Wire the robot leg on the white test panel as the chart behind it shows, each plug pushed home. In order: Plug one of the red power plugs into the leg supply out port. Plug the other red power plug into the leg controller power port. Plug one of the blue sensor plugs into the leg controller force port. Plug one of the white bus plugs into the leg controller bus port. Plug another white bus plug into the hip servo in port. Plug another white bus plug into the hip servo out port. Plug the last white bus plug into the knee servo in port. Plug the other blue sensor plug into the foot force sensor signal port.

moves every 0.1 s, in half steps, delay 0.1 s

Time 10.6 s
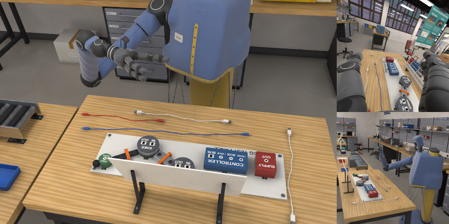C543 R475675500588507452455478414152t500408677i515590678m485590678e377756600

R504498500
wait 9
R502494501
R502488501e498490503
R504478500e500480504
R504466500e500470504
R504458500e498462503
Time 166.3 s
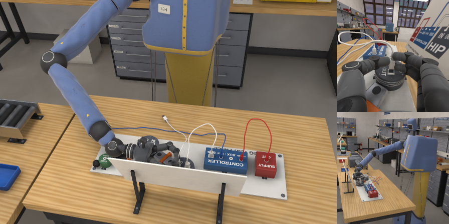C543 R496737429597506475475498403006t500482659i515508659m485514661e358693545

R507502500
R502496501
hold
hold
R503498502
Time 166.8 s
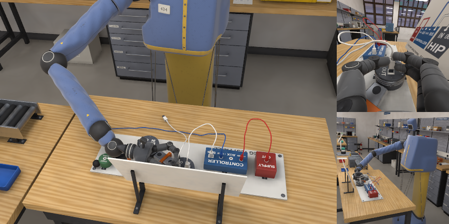C543 R496737429597506475475498403006t500482659i515508659m485514661e358693545

hold
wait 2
Rt500523485i500483490m500480489
R502500501t500524484i500482489m500479488
R502502501
R502502501
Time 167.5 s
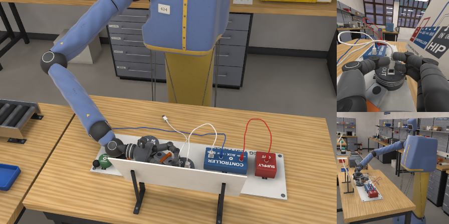C543 R496738429597506475475498403006t500482659i515508659m485514661e358694545

R499504502
R499508502
R499510502
R499512502
R500514500
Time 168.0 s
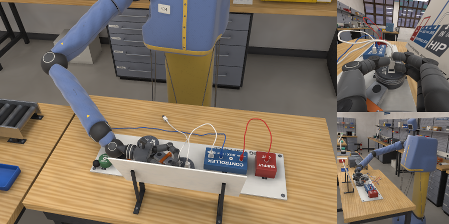C543 R496739430597506475475498403006t500482659i515508659m485514661e358694545

R500516500
R500520500
R500522500
R500520500
R500524500
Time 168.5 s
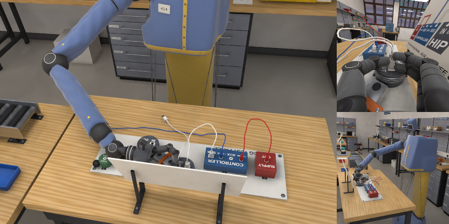C543 R496740430597506475475497403006t500482659i515508659m485514661e359696545

R500526500
R502498501500500500500
hold
R502500501500500500500
hold
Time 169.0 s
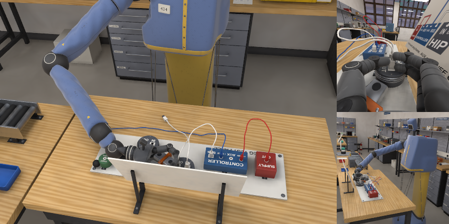C543 R496740430597505475475497403006t500482659i515508659m485514661e359696545

R502500501
hold
R500500500t500522485i500484490m500481488
R499500502t500511492i500496495m500492493
R497500501t500497500i500511500m500506498
R496498502t500491500i500517501m500511499
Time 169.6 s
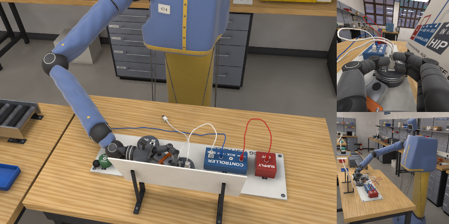C543 R496740430597506475475497403008t500482659i515510658m485515660e359696545

R489496503t500489501i500518502m500512500
R481492505t500491500i500511501m500511501
R467484509t500497499i500504500m500507500
R445474515m500501500e465478524
R428462521t500501500m500498500e452468535
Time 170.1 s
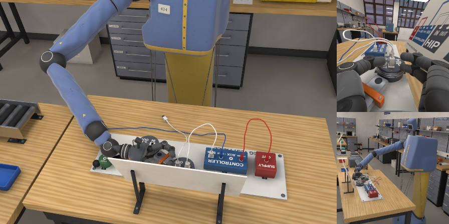C543 R489738431597506475475497403033t500472658i515526660m485529660e355695548

R420448523m500497500e448468542
R429450528497510498500e445486560
R443462534489532491500e442522593
R458476541484546491500
R463480544484550496500
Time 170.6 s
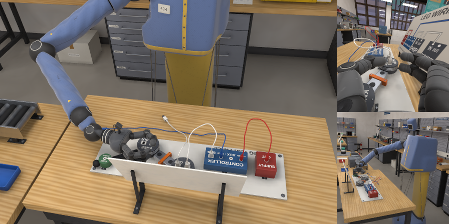C543 R469727439590500456456492411031t500473659i515526660m485526660e337692570

R464476546483548506500
R460470549480544519500e458496582
R458460557473534535500e454466573
R459454571465518554500e448438571
R464454583458502566500e447420569
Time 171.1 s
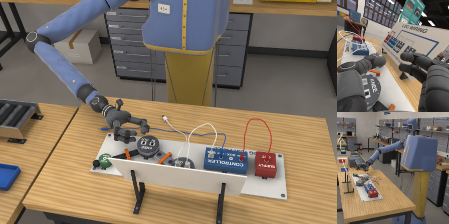C543 R458719452570504428434464434031t500473659i515526660m485526660e327691589

R474460586456486569500
R484468588455474571500
R492474586454468568500
R498482584455464566500
R503488583456460565500e480434539
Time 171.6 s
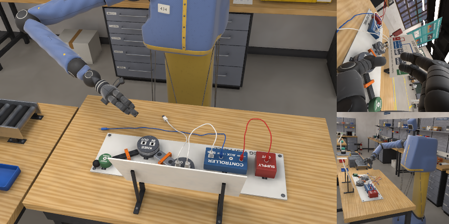C543 R452711476573520435485411457031t500473659i515526660m485526660e315671606

R507494580455456562500
R513498574457452558500
R516502569457450558500
R519504564456448556500
R522508559458448552500e500454479
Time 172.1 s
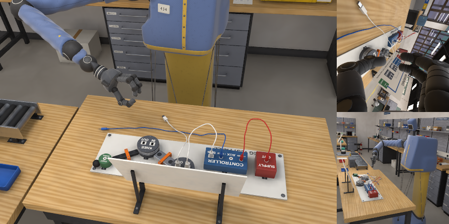C543 R455711498579542455551415511031t500473659i515526660m485526660e312655613

R523510552458446552500e504454465
R526512547460444553500
R529516538462442550500
R531518530463440548500
R534520524463438548500
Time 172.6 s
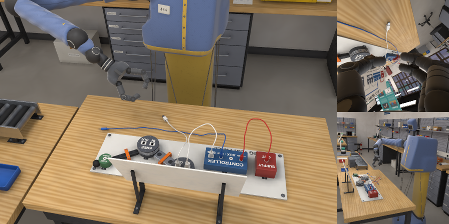C543 R460715510574562472562454564031t500473659i515526660m485526660e313647603

R537520519464436546500e534454397
R538522510466434543500e549448387
R539524500467434541500e560444380
R543524490470432540500
R544526484471430539500
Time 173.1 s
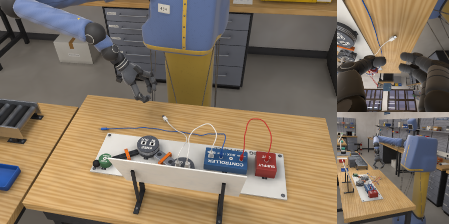C543 R469723512556582488519502598031t500473659i515526660m485526660e324634575

R543524477475430536500
R545524473476426534500e601444380
R547522462477424533500
R547522458480420530500
R546524460484420528500
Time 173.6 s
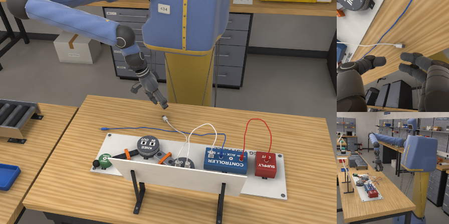C543 R481730504533594498447520582031t500473659i515526660m485526660e351621541

R541526464486420524500e616462419
R535528472490418522500e611462432
R526530483492416518500e605466445
R518534497495414518500e593476454
R507536508498412515500e584482463
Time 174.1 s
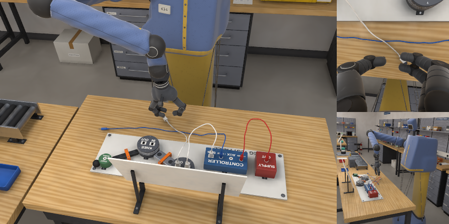C543 R489739496511599506402510517031t500473659i515526660m485526660e382610519

R498536515502412513500
R493536521503424511500
R488542525502448508500
R490536522500472504500
R496518511
